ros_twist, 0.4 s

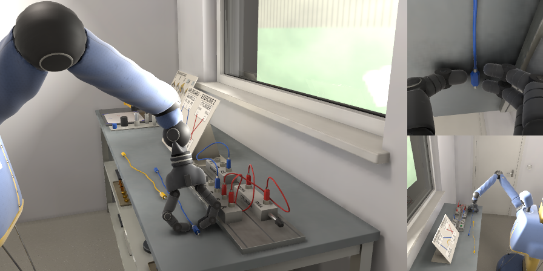R 726 -328 7, 13 -29 -95, 99 7 11, 24, tips 0 -24 158, 15 23 160, -15 23 160. Base. Camera 573 -1284 538, 18 95 -27, 98 -19 -1

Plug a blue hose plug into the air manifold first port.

twist: {linear: {x: 0.000, y: 0.000, z: 0.000}, angular: {x: 0.00, y: 0.00, z: 0.00}}
gripper: {position: 0.014}
thumb: {thumb_x: 0.000, thumb_y: 0.012, thumb_z: 0.000}
index: {index_x: 0.000, index_y: -0.011, index_z: 0.001}
middle: {middle_x: 0.000, middle_y: -0.013, middle_z: 0.000}
cmd_vel: {linear: {x: 0.000, y: 0.000}, angular: {z: 0.000}}
